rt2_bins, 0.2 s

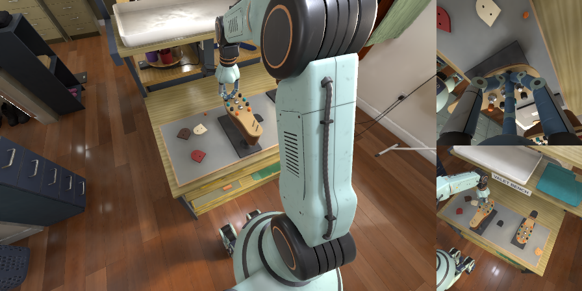R 528 -81 195, 0 -1 -100, 47 -88 1, 0, tips 0 -7 145, 7 5 147, -7 5 147. Base. Camera 35 181 661, 49 -22 -84, -41 -91 0

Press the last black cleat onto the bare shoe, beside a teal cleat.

0 131 140 141 128 127 110 212 128 114 129 142 136 130 113 137 130 128 128 128
